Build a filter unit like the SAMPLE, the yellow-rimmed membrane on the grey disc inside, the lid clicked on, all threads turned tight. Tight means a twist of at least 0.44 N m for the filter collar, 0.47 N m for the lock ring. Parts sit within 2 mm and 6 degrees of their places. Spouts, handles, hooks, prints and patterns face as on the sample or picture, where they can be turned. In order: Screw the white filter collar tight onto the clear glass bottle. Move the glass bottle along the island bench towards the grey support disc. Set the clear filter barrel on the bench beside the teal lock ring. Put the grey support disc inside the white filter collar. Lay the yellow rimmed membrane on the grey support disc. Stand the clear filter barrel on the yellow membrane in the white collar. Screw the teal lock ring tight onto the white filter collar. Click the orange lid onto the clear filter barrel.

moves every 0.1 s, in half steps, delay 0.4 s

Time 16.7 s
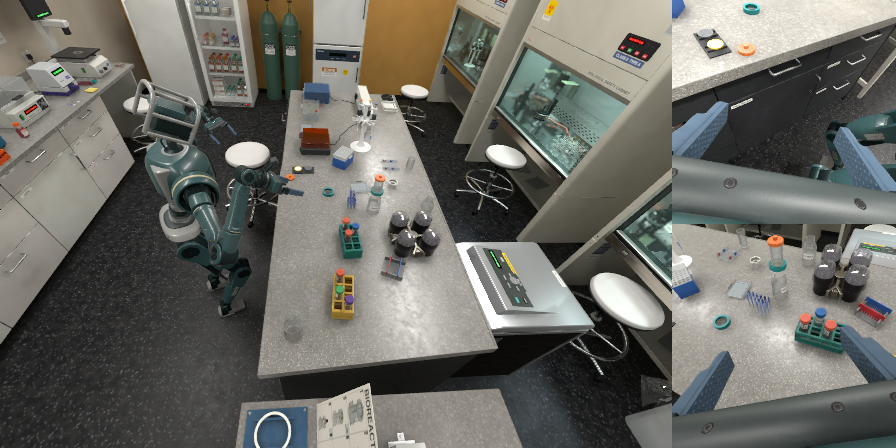C547 R470683469573554542557485419110e409715407 L356727619570553452439508421110e265745620

hold
R500496500 L500496500
R500484500e500484500 L500484500e500484500
R500468500e500468500 L500468500e500466500
R500454500e500454500 L500454500e500456502
R500450500e500450500 L500450500e502454504
R500450500e500450500 L500450500e502454504
R500458500e500456500 L500458500e500458500
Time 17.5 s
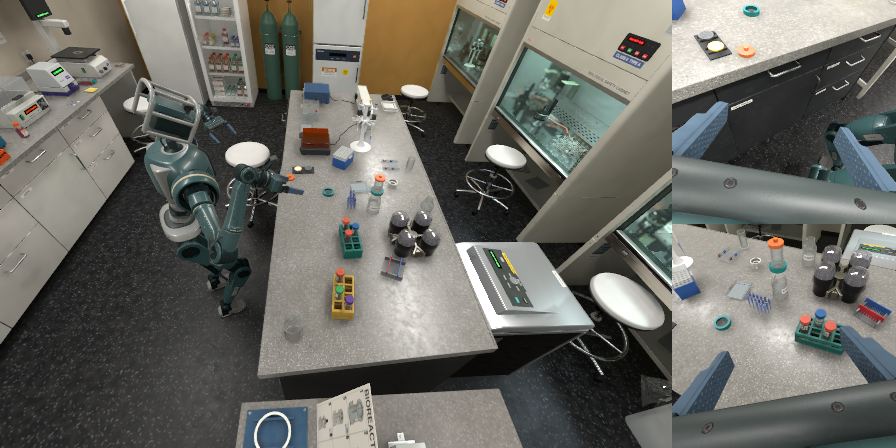C547 R470680469573554542557485419110e409713407 L356724619570553452439508421110e265744620

R500462500e500462500 L500462500e500460498
R500460500e500460500 L500460500e500460498
R500458500e500458500 L500458500e500458500
R500462500e500464500 L500462500e498460498
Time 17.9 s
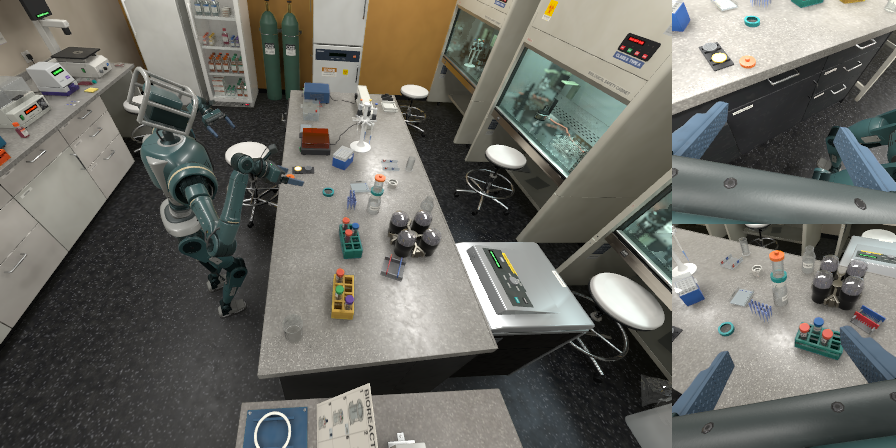C547 R470669469573554542557485419110e409702407 L356713619570553452439508421110e265734621

R500476500e500476502 L500476500e498470492
hold
R500500500
hold
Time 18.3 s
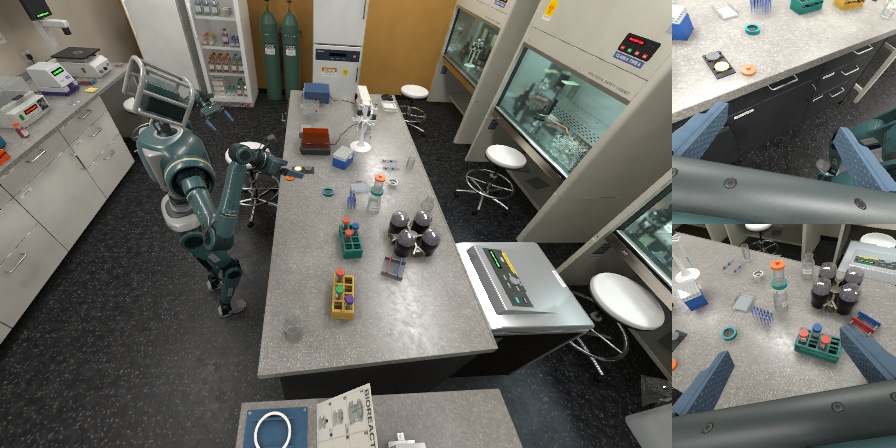C547 R470660469573554542557485419110e409693407 L356704619570553452439508421110e265724621

hold
hold
R512524508502500500490 L526494512516500490470
R524550520504500500500 L556490526534500480500
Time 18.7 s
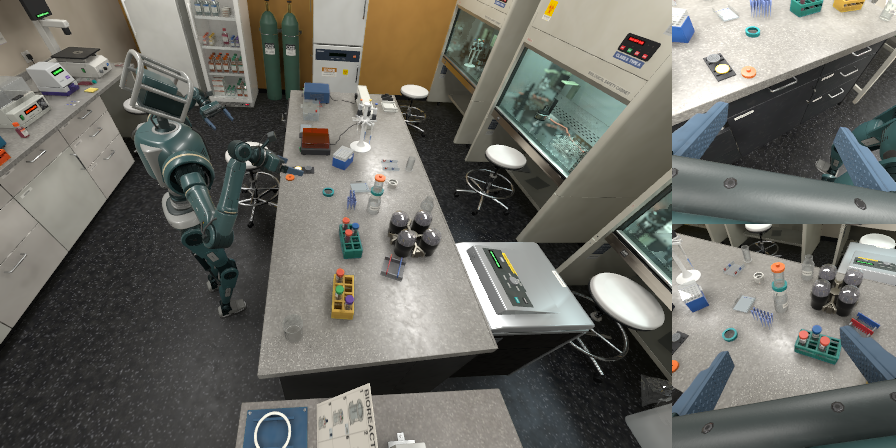C547 R470658469573554542557485419110e409691407 L356703619570553452439508421110e265721619

R534574530504498502500 L580486538548500474500
R536588538506496502500 L594482546558500468500
R528592548508494500500 L598478548564500464500
R520590556508494498500 L598474546564500464500
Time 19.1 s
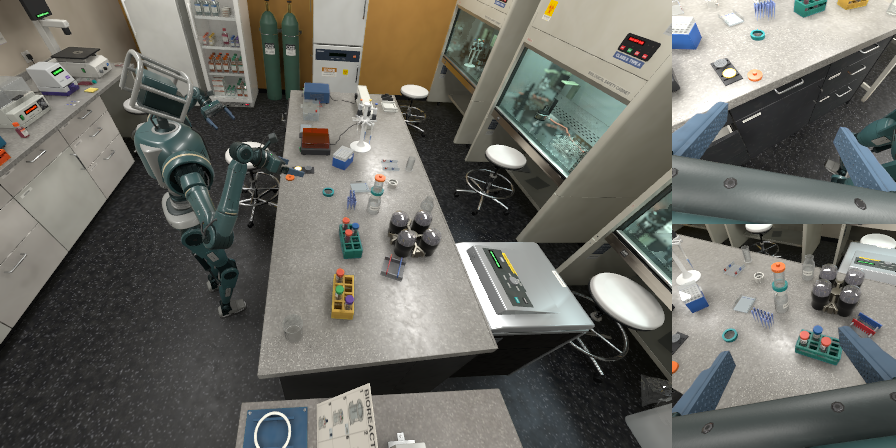C547 R471662470573553543557486419103e409692408 L359702621573553456440518422105e266720621

R510586564508492498500 L592466540568502466500e520450538
R502580570508490496500e486530504 L584456532574502468500e518438538
R494572572508488496500 L572448524574502470500e516434534
R486564574510486496500 L564444516572502472500
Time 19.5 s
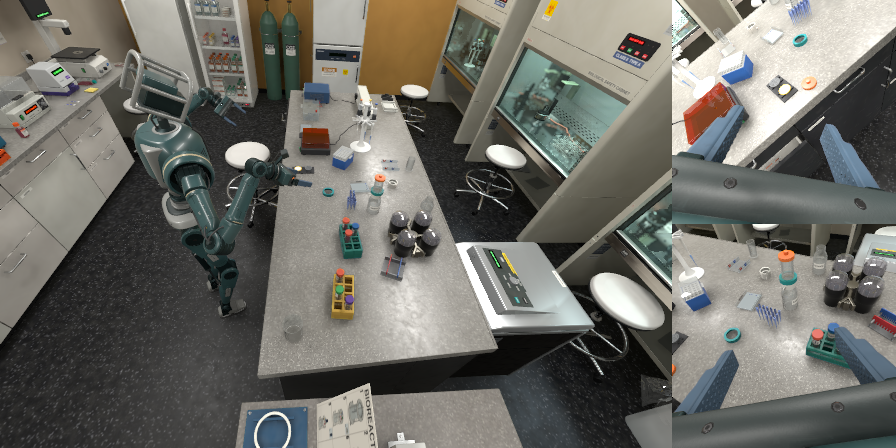C547 R478681480571552547560490421100e407703409 L379698631585549478449562440080e271714629

R480550574510488496500 L556444512570502474500e528454524
R474540572510488494500 L552446508566504476500e548512516
R470536576512486494500 L552446502564504476500e564542512
R460532584514484494500 L550442492570504476500
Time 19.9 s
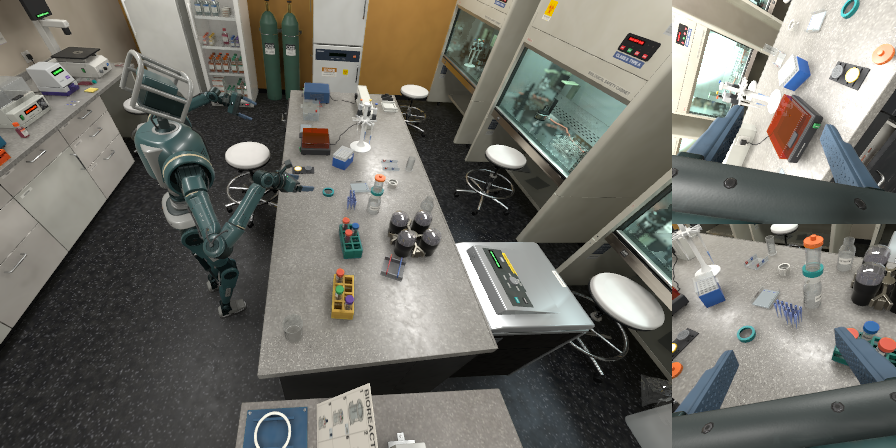C547 R478698495569547556566493425100e404710410 L397688637594534499466593484080e276701637

R452526590516484492500 L544438484578502476500
R442514594518482490500 L536436476582502478500
R440504590520482490500 L530438468582502478500
R448498572516486490500 L526438462582502478500
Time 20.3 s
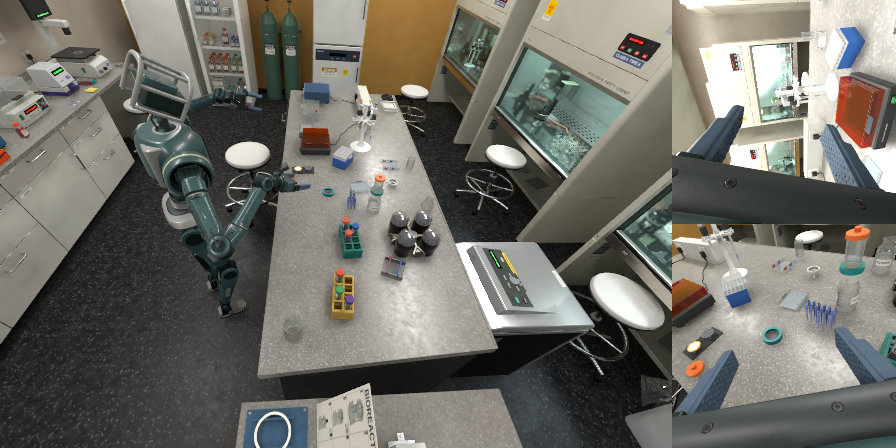C547 R472707512564539566573496431100e404716414 L408676638599514509483593533080e285700641

R462498552512490494500e492534534 L524442458582502478500
R480498526 L520450454582504478500
R494500506502498500500 L518460450584504478500
L512470448584502480500
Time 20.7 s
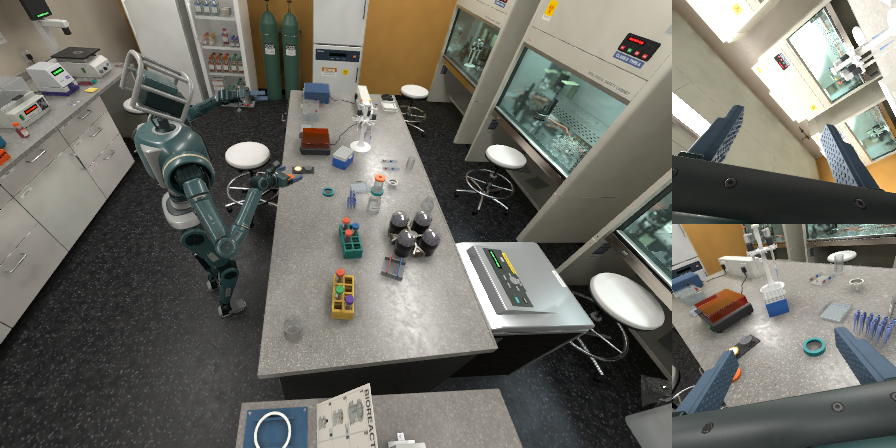C547 R460710531557525578581500441100e404730425 L416662632599491509498557582080e297705643

L506478446582502480500
L502486444582504480500
L500494442584504480500
L500502446582504482500
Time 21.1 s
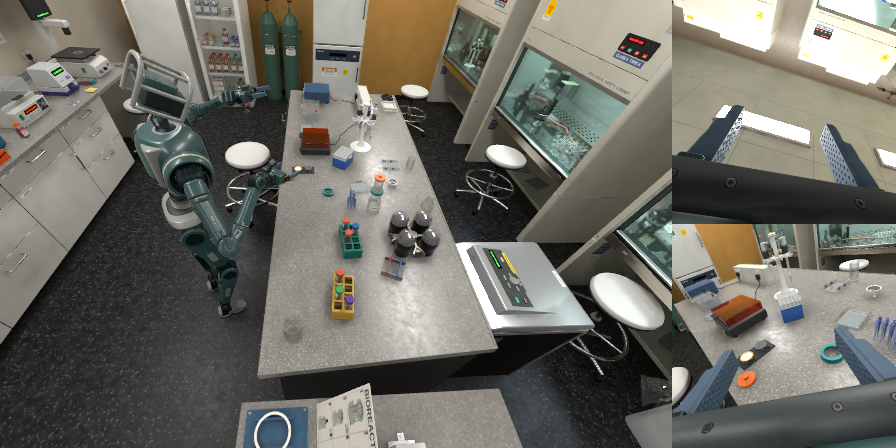C547 R456710536555521581582500443100e402735430 L420652622596473495504497600080e304703644

L498510450582504482500
L494518454582506482500
L492530460582508484500
L492542468582508484500
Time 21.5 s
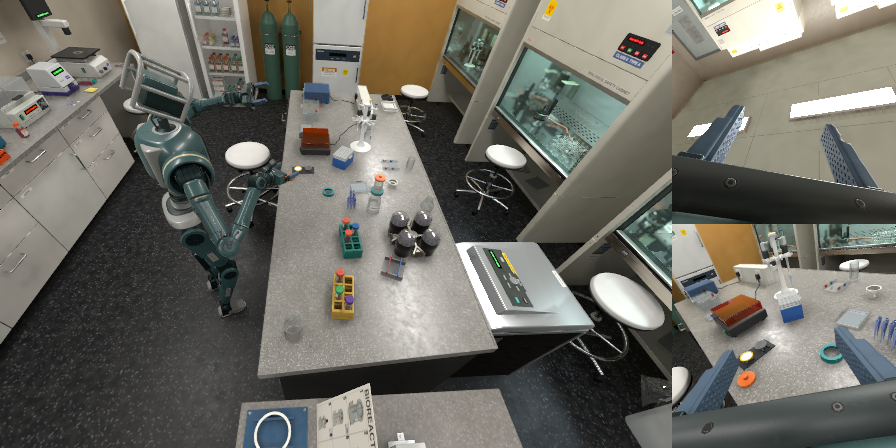C547 R456710536555521581582500443100e402734430 L421650610591468474501438579080e304695646

L490550472582510486500
L488558480582510488500
L486562486582510488500
L486562494580510488500
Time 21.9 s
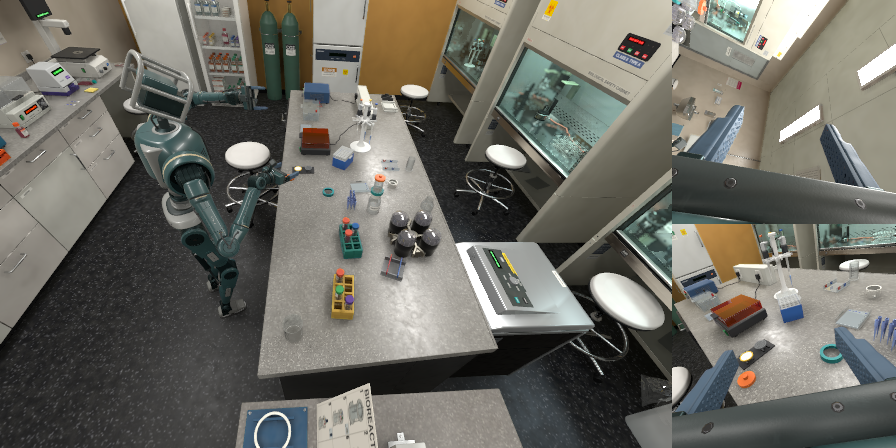C547 R456710536555521581582500443100e402734430 L420655600586480452492404527080e303683648

L486560502578512490500
L482562516572514494500
L478564526562514500500
L474564538558514504500
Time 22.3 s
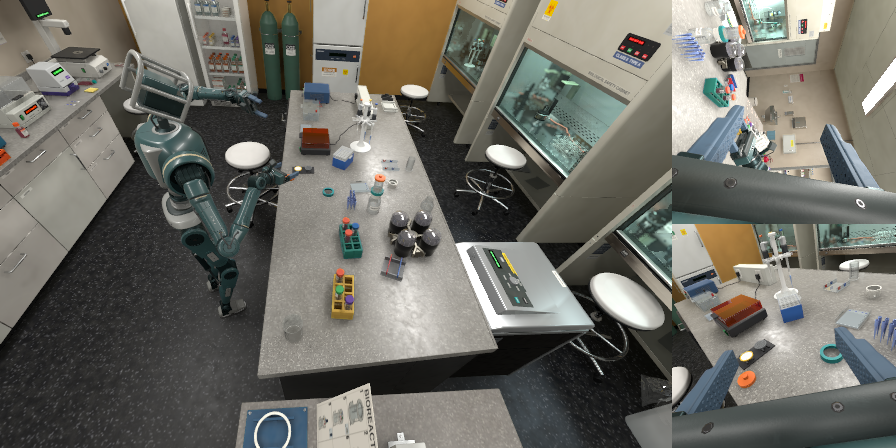C547 R456710536555521581582500443100e402734430 L417668596581505441482407467080e301675647

L474562546558514504500
L474560548560514504500
L474560548560514504500
L474558550558514504500
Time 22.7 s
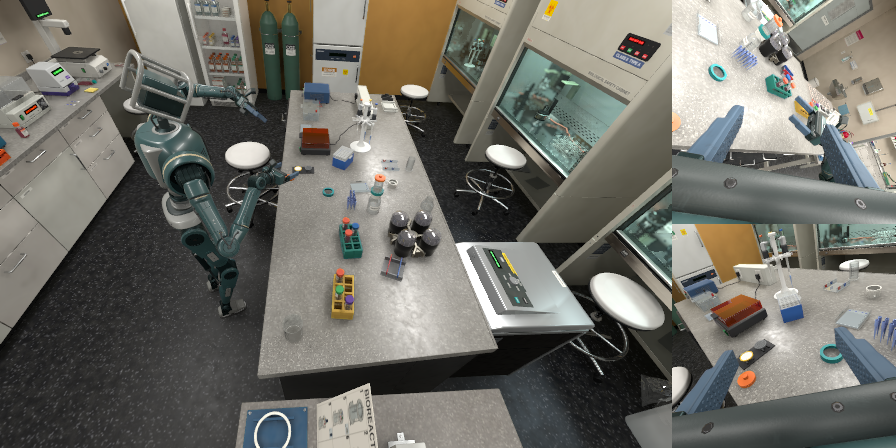C547 R456710536555521581582500443100e402734430 L413682600575533443473436428080e299671647

L476556548554514504500
L480546540544512502500
L486532530532508502500
L492516514518504502500
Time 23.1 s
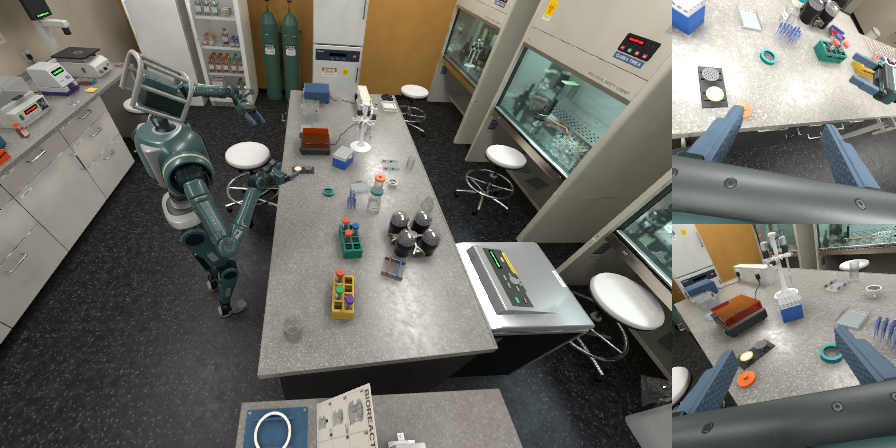C547 R456710536555521581582500443100e402734430 L407695610568558456465473410080e296671646

hold
L500500500
hold
B500500499
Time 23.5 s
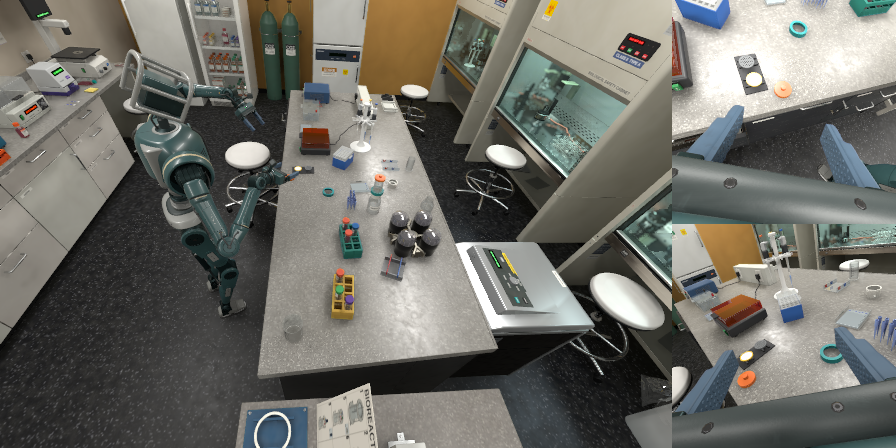C547 R456710536555521581582500443100e402734430 L403704618564570470459499409080e294672646

B496498494
B491494485
R498500498 B484489474
B478485464
B473482455
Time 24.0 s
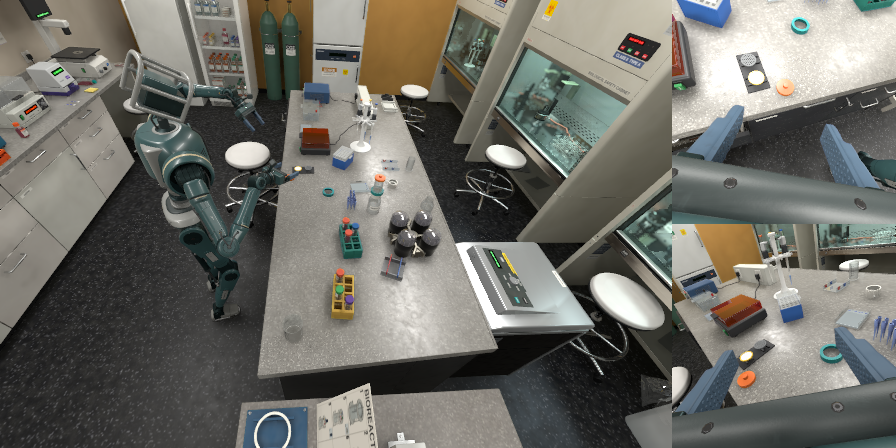C547 R456710536555521581582500443100e402734430 L403704618564571470458500409080e294672646

B468480447
B463477439
B459475433
B456473428
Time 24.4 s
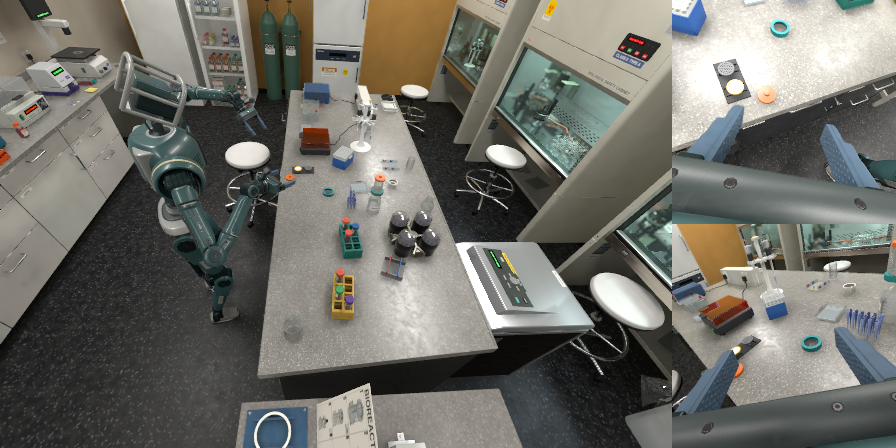C547 R453710516562521575577500436100e393735418 L408704603561571465450500413080e300672641

B453472425
B451471421
B452472421
B452472422
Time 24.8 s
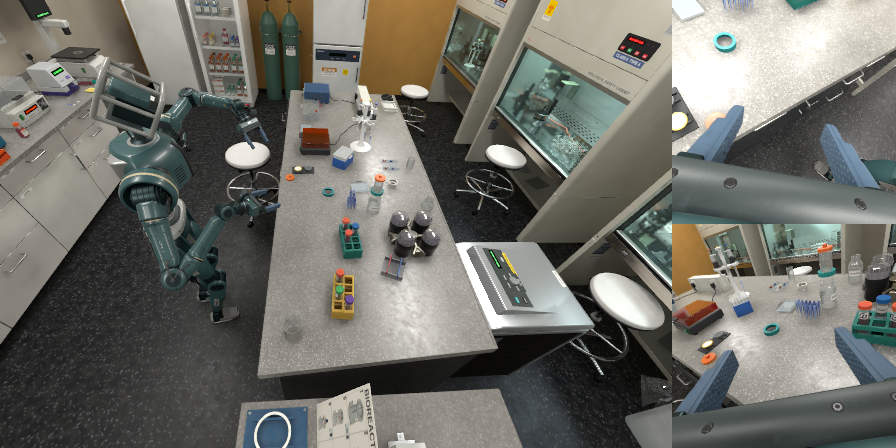C547 R441710475576521562563500423100e365735391 L414704569553571454435500424080e314672628

B453472423
B455472426
B457474430
B461476437
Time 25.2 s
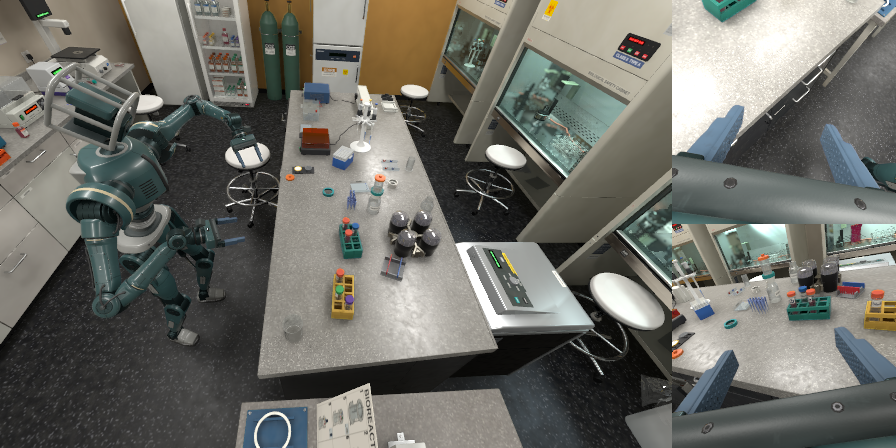C547 R416710428588521542543500410100e322734365 L411704525541571443418500442080e329672607

B466479443
B471482452
B476485460
B482488470
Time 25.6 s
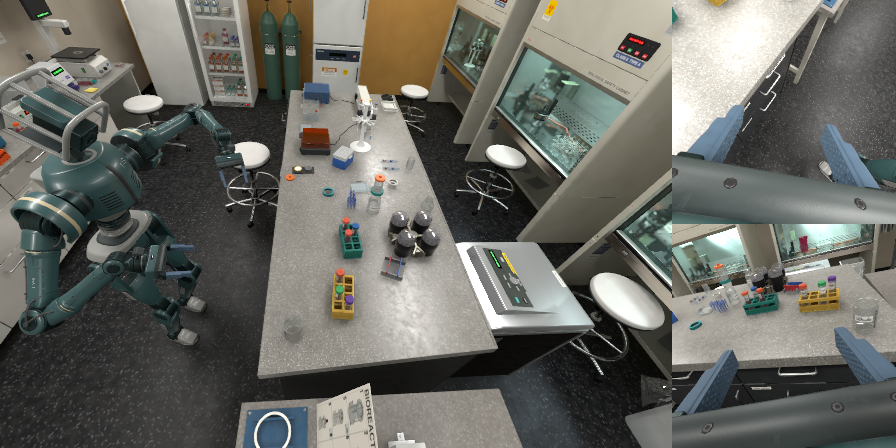C547 R382710391595521522522501403100e276734350 L399704487527571435408500462080e338672584

B488492479
B494496490
B500498496
B506497495
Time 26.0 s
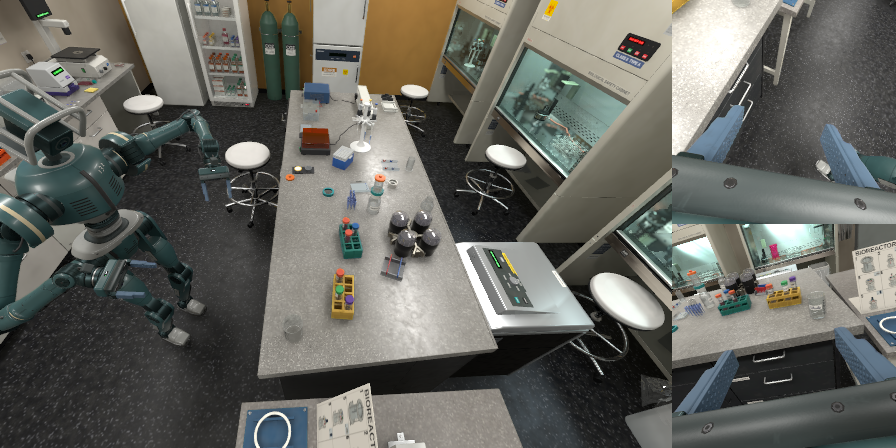C547 R358710372597521508508500400100e244734346 L388704465518571432403500475080e340672568

B511494489
B515490483
B520487478
B525484473
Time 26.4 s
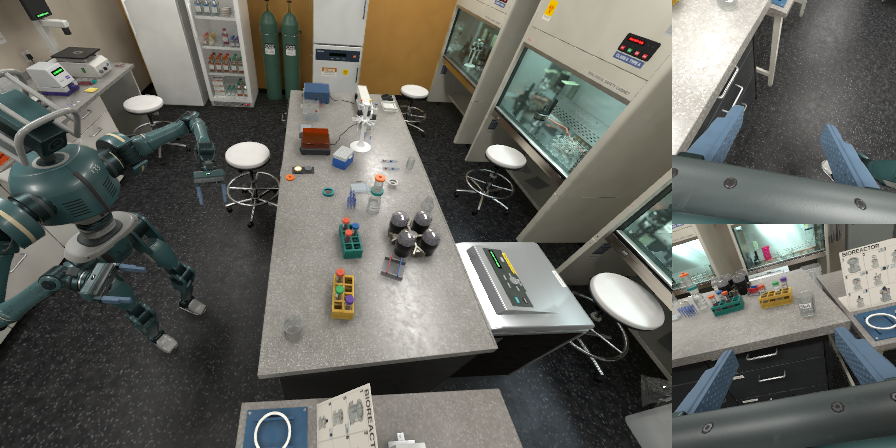C547 R353710368598521505505500400100e236735346 L386704460516571431403500478080e341672564

B530481468
B535478463
B539475458
B542472454
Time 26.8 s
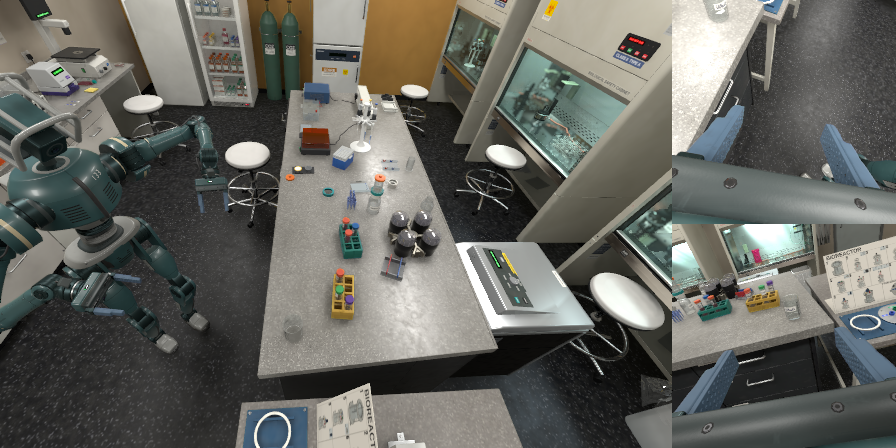C547 R353710356598521500500500400100e235735341 L391704446512571430401500483080e350672554

B545470450
B548468447
B551466444
B554464441
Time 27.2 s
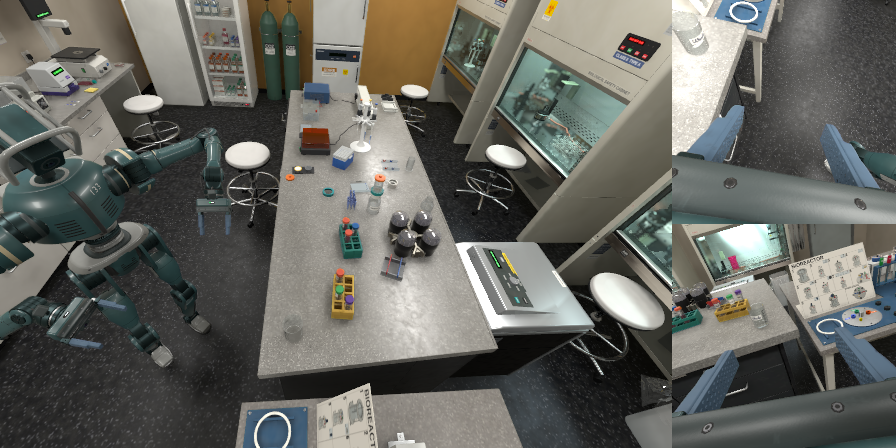C547 R351710330597521488488500401100e232735330 L399704414503571429400500495080e371672528

B556463439
B558461436
B559460435
B559460434
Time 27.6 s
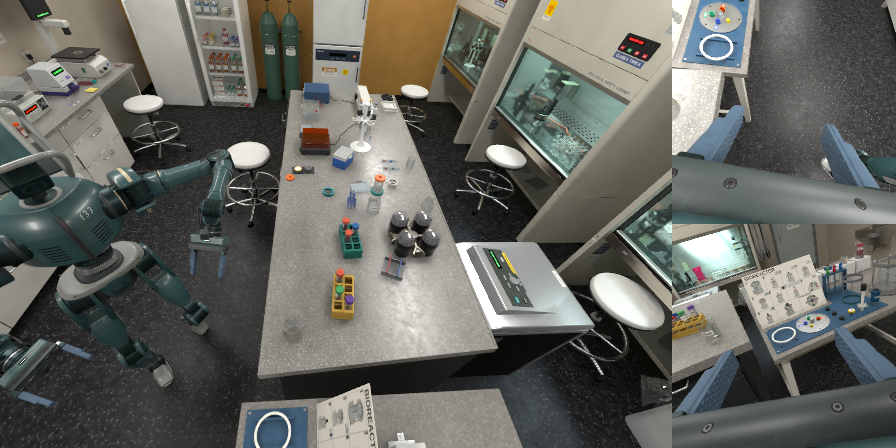C547 R342710294594521472472500404100e226735314 L404704370492571430401500512080e394672488

B560460434
B560459434
B560459434
B560460434
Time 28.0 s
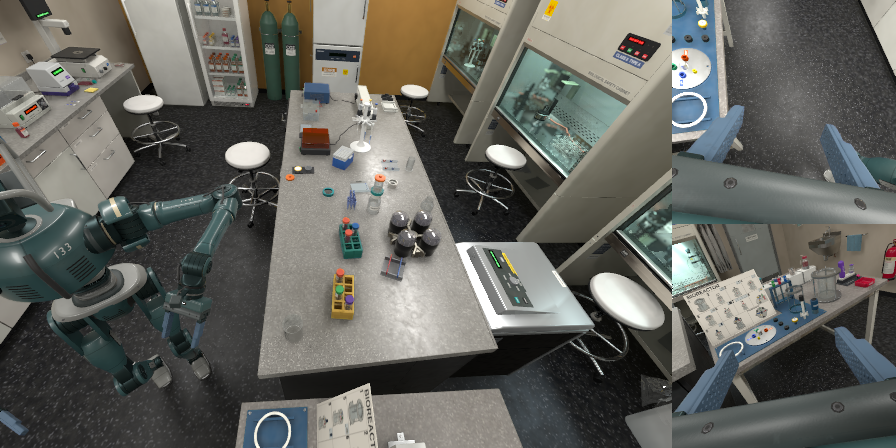C547 R325710254587521454453500412100e215734297 L401704316478571433405500531080e414672435

B559461435
B556462438
B554463440
B553465442
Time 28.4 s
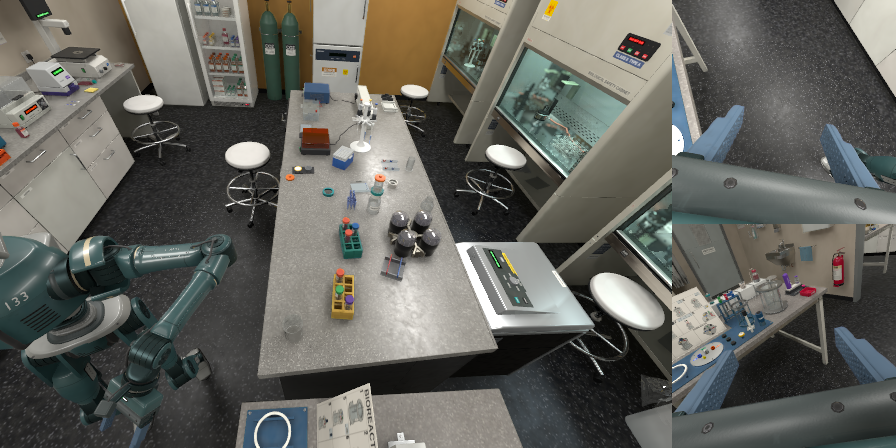C547 R296710213574521436434500424100e196734278 L384704256463571440414500552080e423672362

B550467446
B547469449
B544471452
B540474456
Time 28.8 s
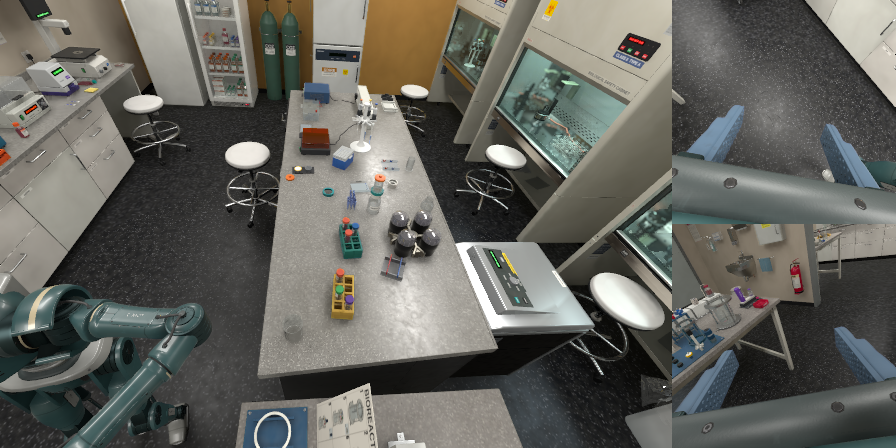C547 R269710189562521425423500436100e184734270 L363704217454571446424500565080e420672321

B535478461
B531481466
B527483471
B523486476
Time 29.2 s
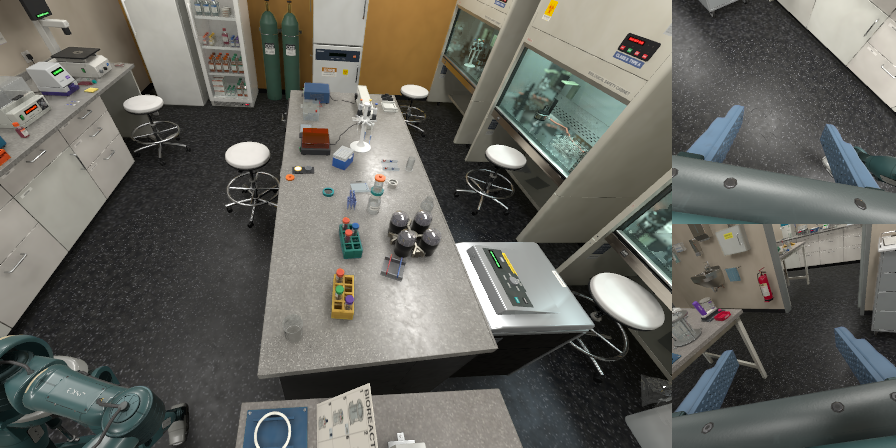C547 R241710169550521416414500449100e168734263 L338704183446571454435500576080e410672275

B518489481
B513492486
B508495492
hold
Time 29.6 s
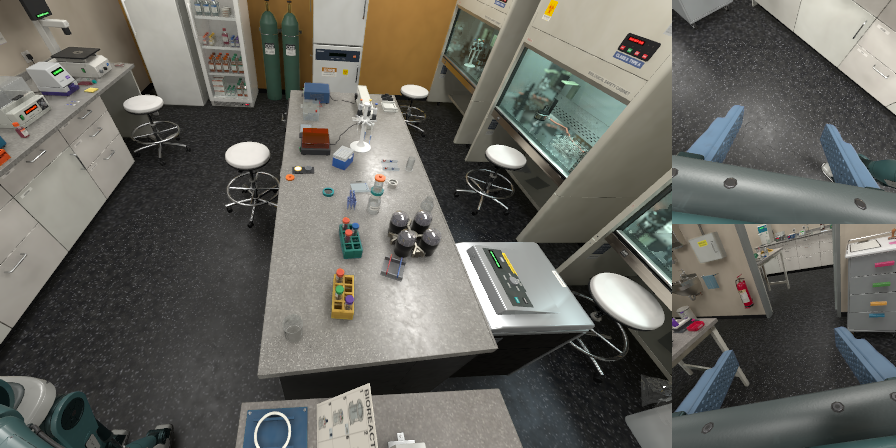C547 R221710160542521411409500458100e158734260 L319704163442571460443500582080e400672246

hold
hold
hold
hold
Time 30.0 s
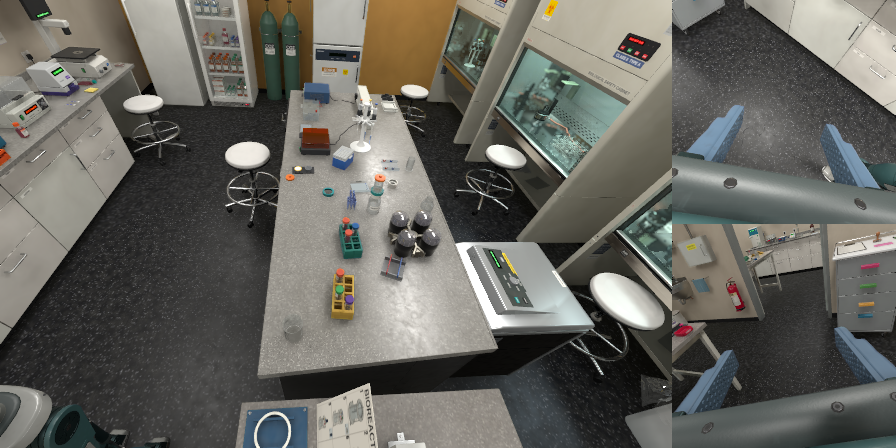C547 R214710156538521410408500461100e153734259 L311704157441571462446500584080e394672234

hold
B502500501
B507500502
B512500503
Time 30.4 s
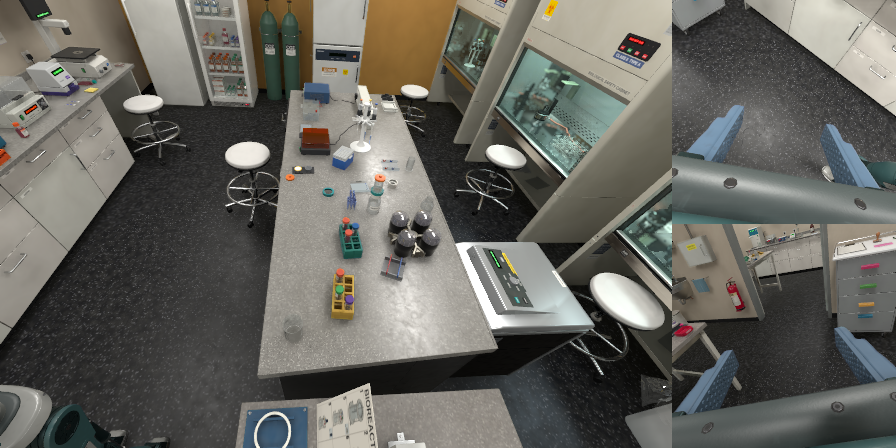C547 R214710157538521410408500461100e153735259 L312704157441571462446500584080e394672234

B516501503
B520501504
B525501506
B529501507
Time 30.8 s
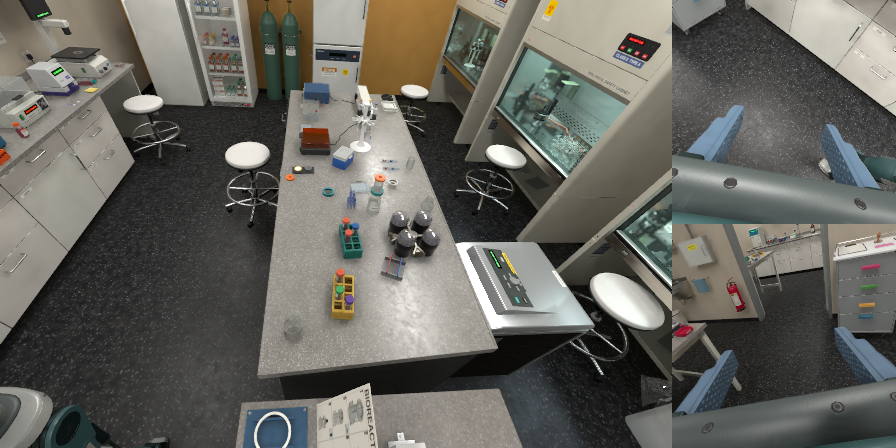C547 R215710155539521410408500461100e153735258 L312704156441571461445500584080e394672233

B533501508
B537501508
B540501509
B544502510
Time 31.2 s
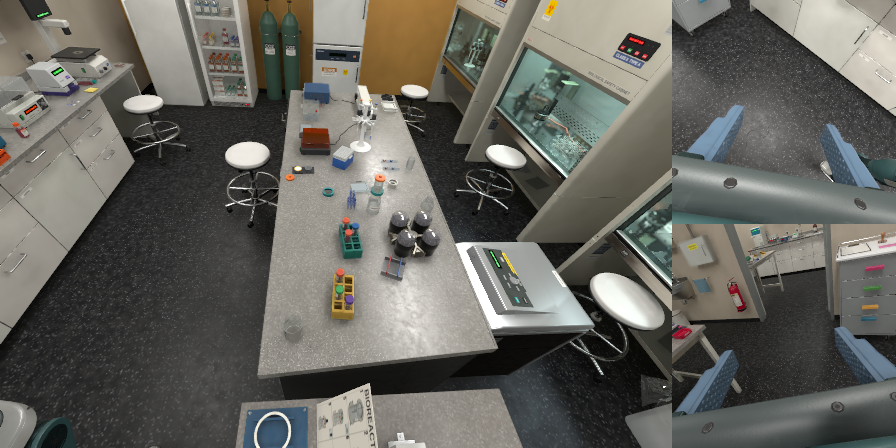C547 R217710145540521411409500459100e154735247 L314704147441571460444500583080e395672226

B547502511
B551502512
B555502513
B558502514
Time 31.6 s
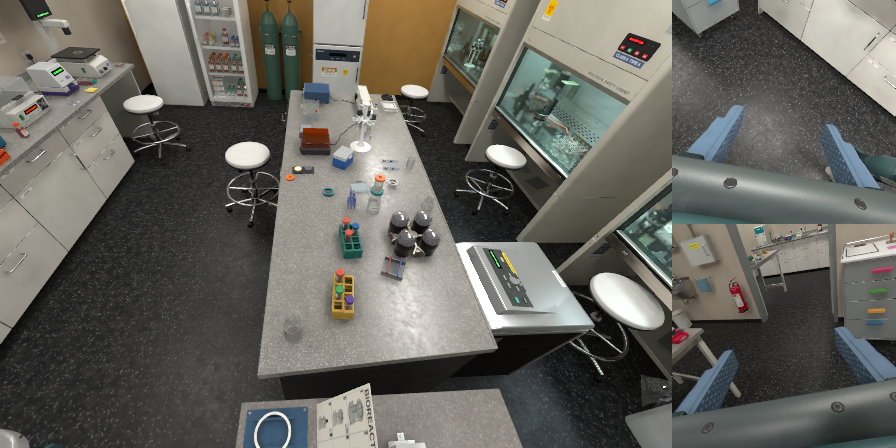C547 R220710127542521412410500457100e154735229 L318704131443571459442500581080e396672214

B560502514
B563502515
B565503515
B566503515
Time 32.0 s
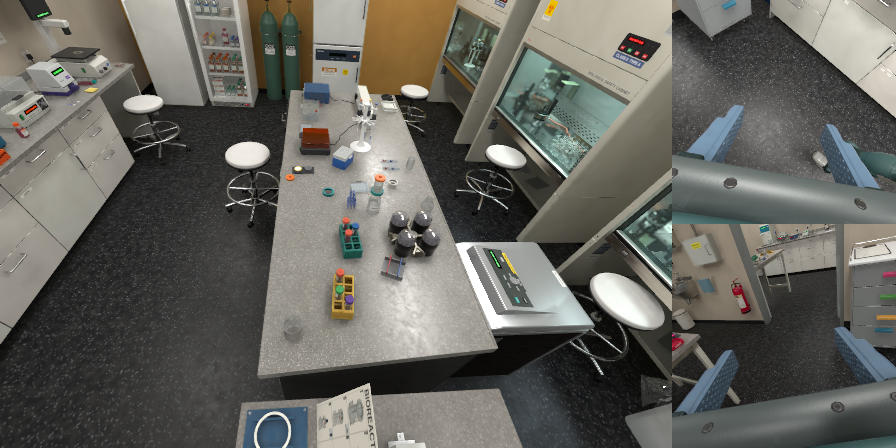C547 R226710102546521413412500453100e157735202 L323704110444571457439500579080e399672196

B568503516
B570503517
B572503517
B573503517
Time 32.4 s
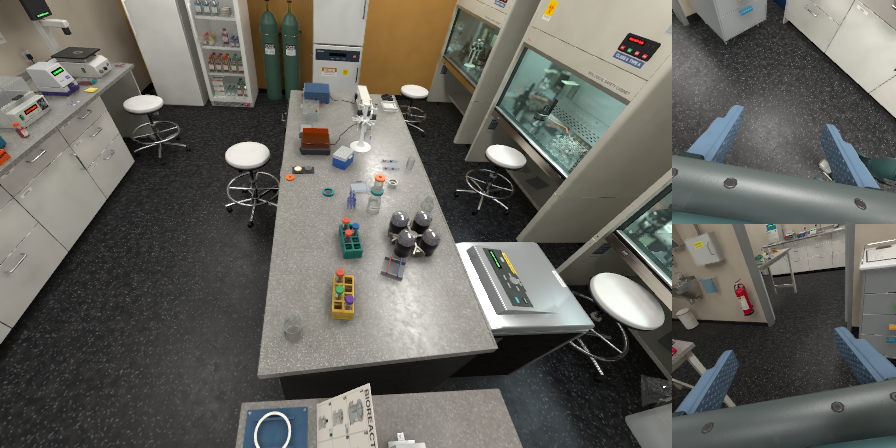C547 R234710072550521416414500449100e160735170 L331704085446571454435500576080e402672175

B573503517
B574503517
B575503517
B575503517
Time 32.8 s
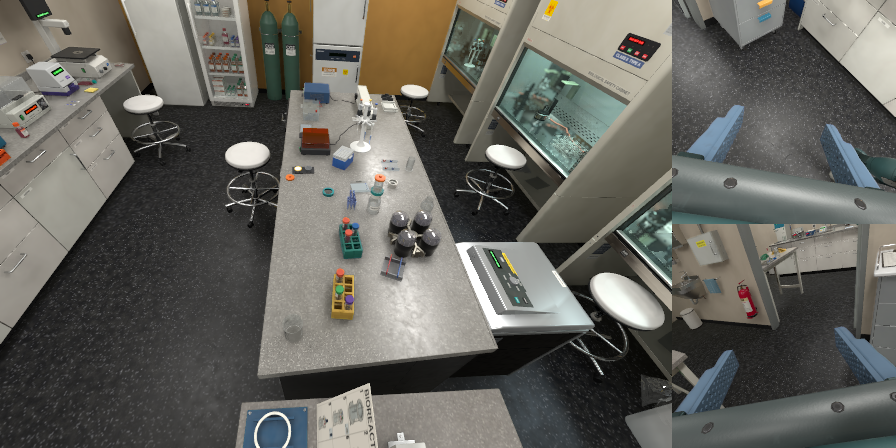C547 R246710039554521418416500445100e167735134 L342704057449571452432500573080e408672151

B575503518
B574503518
B573503517
B572503517
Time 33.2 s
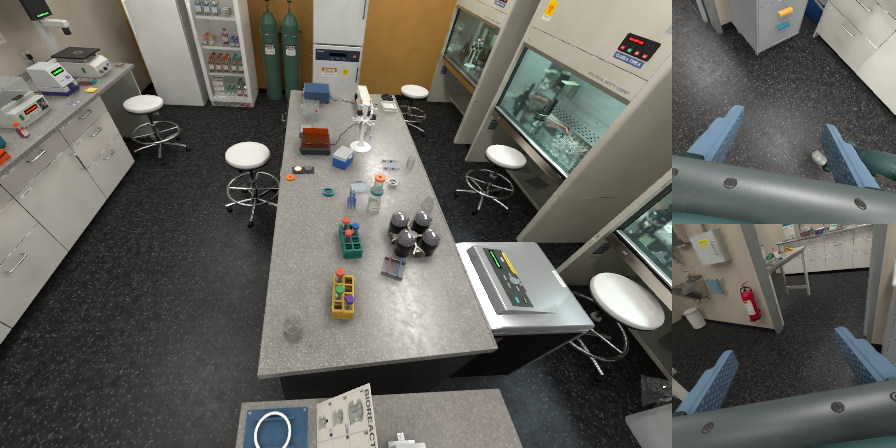C547 R259710006558521421419500441100e175735096 L354704029451571449428500569080e415672126

B570503516
B568503516
B567503516
B566503515
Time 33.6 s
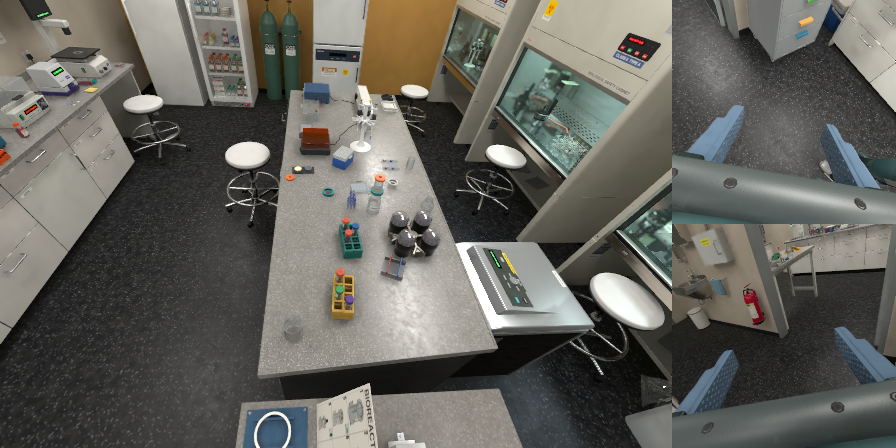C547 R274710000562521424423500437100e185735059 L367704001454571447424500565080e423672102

B562503514
B559502514
B557502514
B555502513
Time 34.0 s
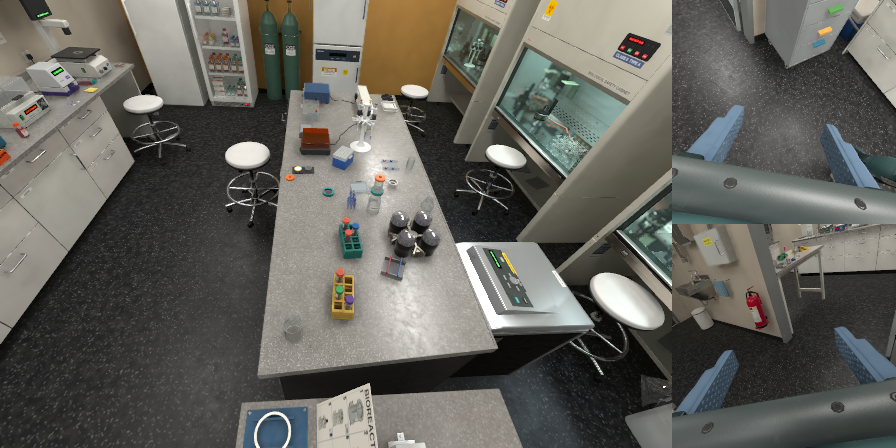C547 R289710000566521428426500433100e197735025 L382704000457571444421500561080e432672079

B552502512
B548502511
B544502510
B540501509
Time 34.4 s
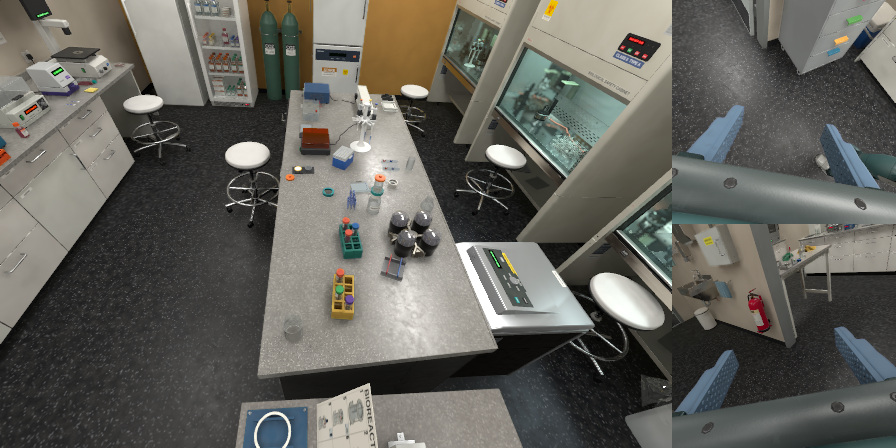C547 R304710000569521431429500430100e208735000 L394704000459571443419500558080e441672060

B536501509
B533501508
B529501507
B524501505
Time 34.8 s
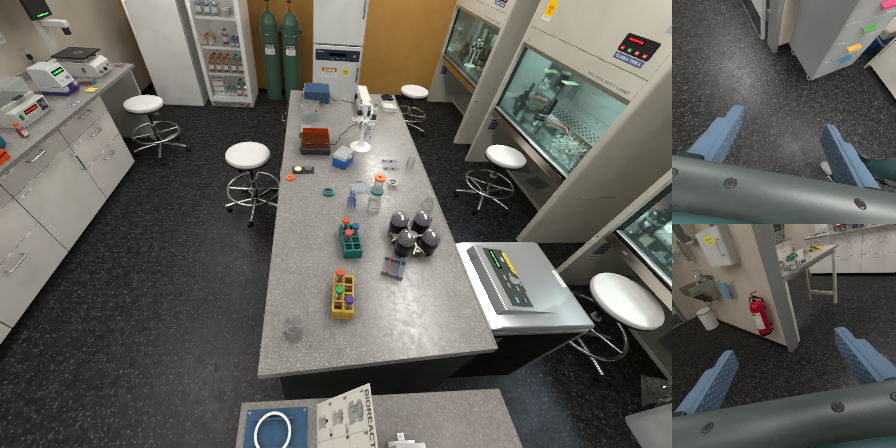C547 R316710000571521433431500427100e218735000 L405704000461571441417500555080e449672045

B520501504
B516500504
B511500503
B506500502
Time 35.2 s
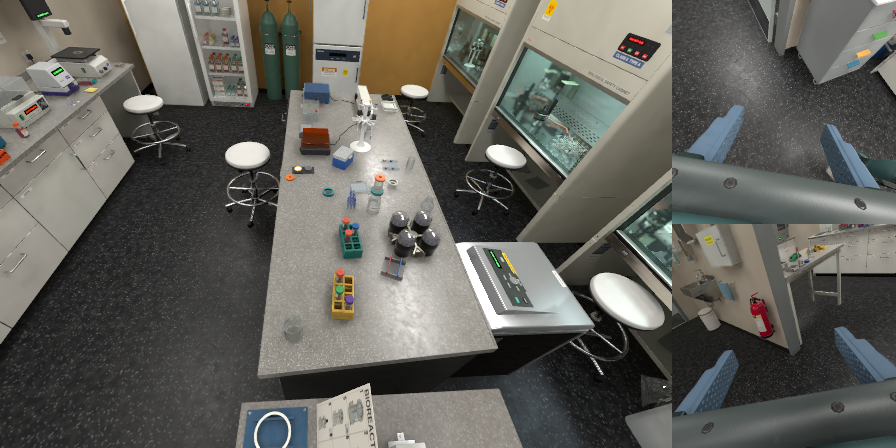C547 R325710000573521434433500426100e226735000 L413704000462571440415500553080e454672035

hold
B503500501
B506501503
B510502506
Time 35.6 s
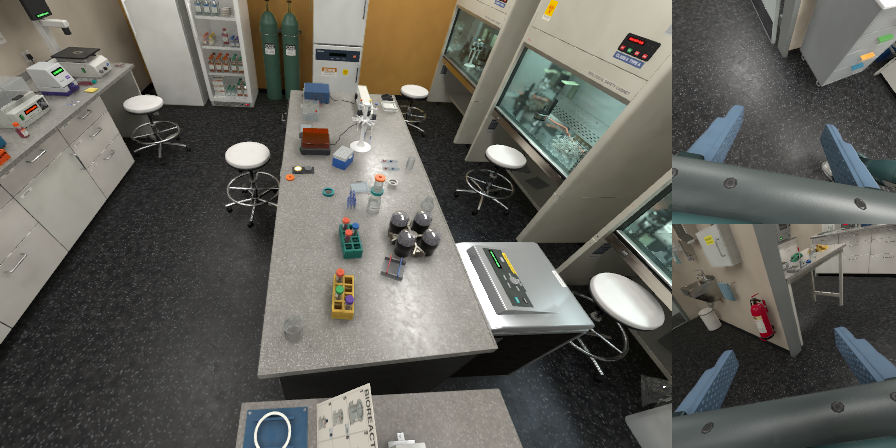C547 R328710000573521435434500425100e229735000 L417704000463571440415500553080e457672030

B514503508
B517503510
B521504512
B525505514
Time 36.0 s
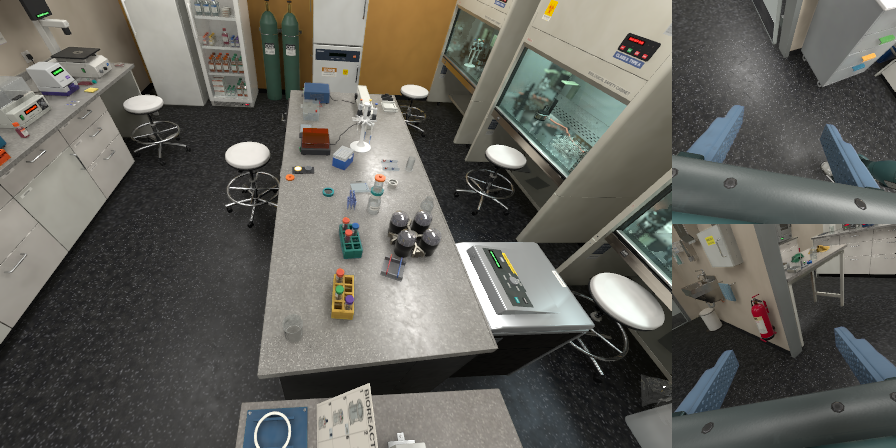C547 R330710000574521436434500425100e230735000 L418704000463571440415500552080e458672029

B528505516
B531506519
B535507521
B538507522
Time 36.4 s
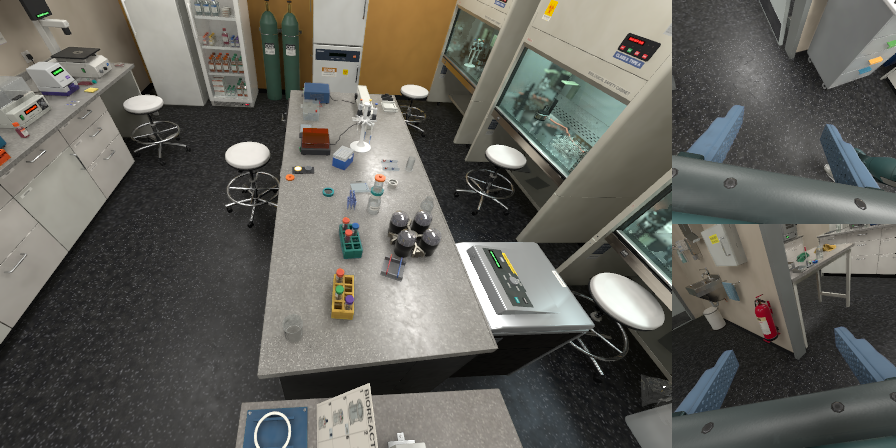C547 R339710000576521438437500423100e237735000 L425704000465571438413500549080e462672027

B541508524
B545509526
B548509528
B550510530
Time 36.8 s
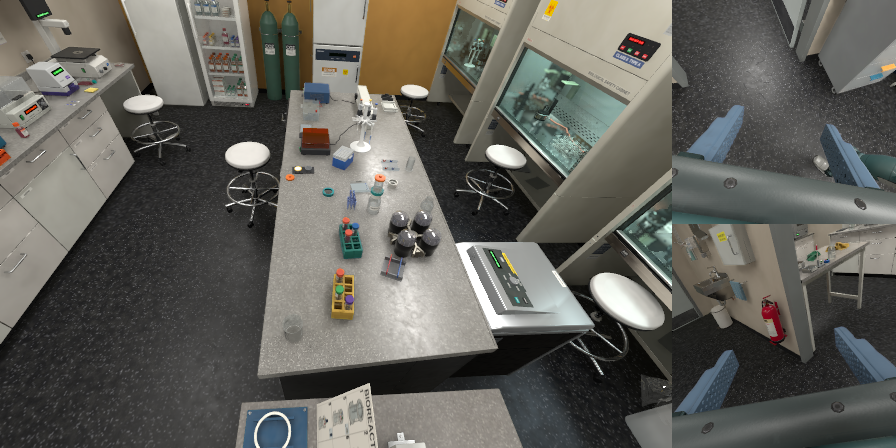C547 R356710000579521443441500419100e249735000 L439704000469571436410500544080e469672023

B552511531
B556511532
B558512534
B560513536
